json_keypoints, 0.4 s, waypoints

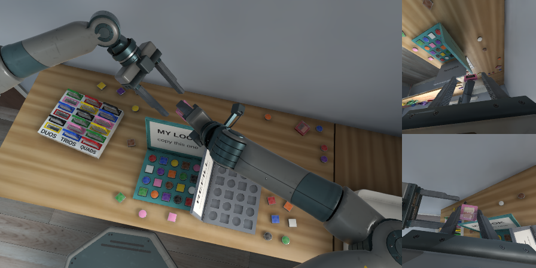R 609 -215 262, 61 44 -66, -25 -68 -69, 49. L 626 -166 279, -24 -65 -72, 93 -37 2, 76. Camera 251 -254 978, 38 -2 -93, 14 -99 7
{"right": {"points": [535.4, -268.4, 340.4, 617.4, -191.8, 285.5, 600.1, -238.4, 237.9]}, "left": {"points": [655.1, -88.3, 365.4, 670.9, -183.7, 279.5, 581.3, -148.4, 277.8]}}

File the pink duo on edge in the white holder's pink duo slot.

{"right": {"points": [537.2, -255.4, 346.1, 618.1, -181.7, 289.1, 603.7, -220.2, 248.2]}, "left": {"points": [649.5, -101.3, 361.8, 649.6, -191.6, 277.0, 592.0, -170.6, 276.8]}}
